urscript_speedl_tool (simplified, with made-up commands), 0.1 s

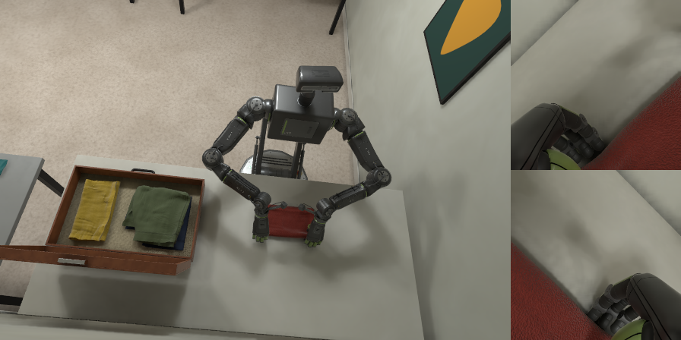R 185 1497 398, 0 99 10, 8 10 -99, 37, tips 15 21 124, 21 73 125, 4 73 125, -13 73 121, -28 76 110. L 409 1495 381, 0 99 10, 21 -10 97, 37, tips 15 -21 124, 21 -73 125, 4 -73 125, -12 -74 122, -28 -75 109. Base. Camera 1516, 9 90 44, 99 -10 0

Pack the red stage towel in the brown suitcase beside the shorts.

right: speedl(in_tool([0.000, 0.003, 0.003, 0.00, 0.00, 0.00]), a=5)
right: rq_move(156)
right: set_thumb([0.000, 0.000, 0.000])
right: set_index([0.000, 0.000, 0.000])
right: set_middle([0.000, 0.000, 0.000])
right: set_ring([0.000, 0.000, 0.000])
right: set_little([0.000, 0.000, 0.000])
left: speedl(in_tool([0.000, 0.001, 0.008, 0.00, 0.00, 0.00]), a=5)
left: rq_move(155)
left: set_thumb([0.000, 0.000, 0.000])
left: set_index([0.000, 0.000, 0.000])
left: set_middle([0.000, 0.000, 0.000])
left: set_ring([0.000, 0.000, 0.000])
left: set_little([0.000, 0.000, 0.000])
set_base([0.000, 0.000, 0.00])
